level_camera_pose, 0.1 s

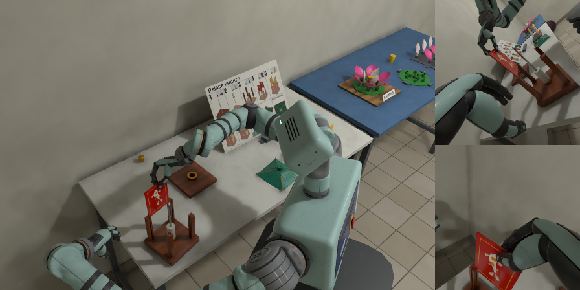R -171 918 858, -27 84 -46, -87 0 50, 0, tips 14 35 103, 17 47 103, 4 45 102. L -293 988 676, 14 94 31, -38 34 -86, 40, tips 13 -13 104, 18 -65 105, 4 -66 105. Base. Camera 1167, 1 66 75, 100 -2 0
R457730464473584454413500550000t500500500i500500500m500500500 L427747419514594531462534414040t500500500i500500500m500500500 B500500500

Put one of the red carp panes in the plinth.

R458732464471585455413497550000t500509497i501496498m500497499 Li500500499
